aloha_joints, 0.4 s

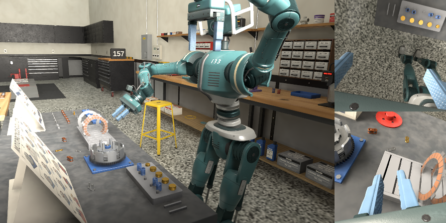R joints 83 56 -104 124 17 -61 59, 520 -188 1023, 82 9 -57, 37 -84 39, 22. L joints -22 137 35 67 130 -108 8, 435 408 1360, 0 0 -100, 0 -100 0, 110. Torso joints 476. Base. Camera 878 1043 1355, -45 -86 -23, -89 46 1
[-0.388, 2.395, 0.616, 1.174, 2.263, -1.889, 0.137, 1.00, 1.441, 0.975, -1.822, 2.170, 0.290, -1.065, 1.036, 0.20, 0.476, 0.000, 0.000, 0.000]

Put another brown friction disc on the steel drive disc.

[-0.389, 2.395, 0.616, 1.174, 2.262, -1.889, 0.136, 1.00, 1.444, 1.128, -1.710, 2.125, 0.584, -1.015, 1.170, 0.20, 0.476, 0.000, 0.000, 0.000]
